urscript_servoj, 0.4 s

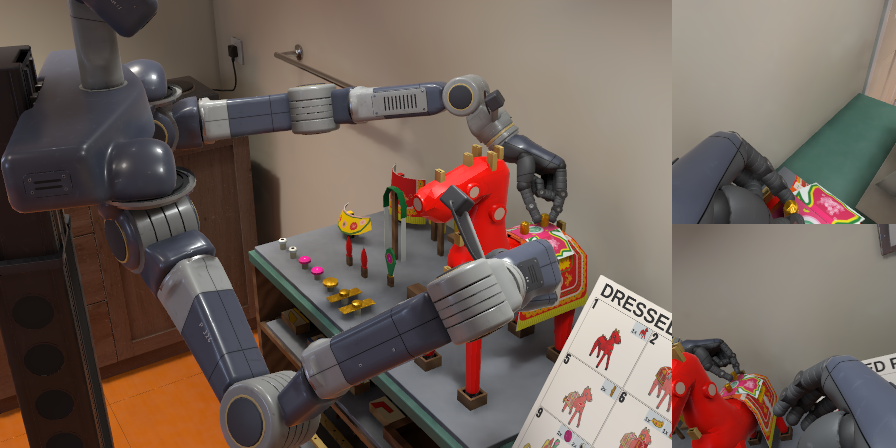R joints 62 64 -24 69 97 -96 11, 508 -378 339, 3 86 -51, 99 4 13, 29, tips 15 25 124, 21 69 125, 4 69 125, -12 70 122, -28 72 109. L joints -3 91 -73 35 88 -54 32, 693 -123 267, -12 -53 -84, -98 22 0, 2, tips 16 -35 125, 16 -59 125, 7 -44 64, -10 -42 57, -21 -41 52. Torso joints 513. Base. Camera 134 -1200 832, 18 88 -44, 98 -21 -4
servoj([1.0876, 1.1098, -0.4106, 1.1997, 1.7007, -1.6798, 0.1944]) # right
rq_move(177) # right
set_thumb([0.015, 0.025, 0.124]) # right
set_index([0.021, 0.069, 0.125]) # right
set_middle([0.004, 0.069, 0.125]) # right
set_ring([-0.012, 0.070, 0.122]) # right
set_little([-0.028, 0.072, 0.109]) # right
servoj([-0.0453, 1.5969, -1.2821, 0.6060, 1.5402, -0.9342, 0.5639]) # left
rq_move(251) # left
set_thumb([0.016, -0.035, 0.125]) # left
set_index([0.016, -0.059, 0.125]) # left
set_middle([0.007, -0.044, 0.064]) # left
set_ring([-0.010, -0.042, 0.057]) # left
set_little([-0.021, -0.041, 0.052]) # left
set_torso([0.513])
set_base([0.000, 0.000, 0.0000])

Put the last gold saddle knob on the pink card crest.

set_index([0.021, 0.070, 0.125]) # right
rq_move(244) # left
set_thumb([0.016, -0.032, 0.125]) # left
set_index([0.016, -0.061, 0.126]) # left
set_ring([-0.011, -0.042, 0.057]) # left
set_little([-0.021, -0.041, 0.053]) # left
set_base([0.000, 0.000, -0.0004])
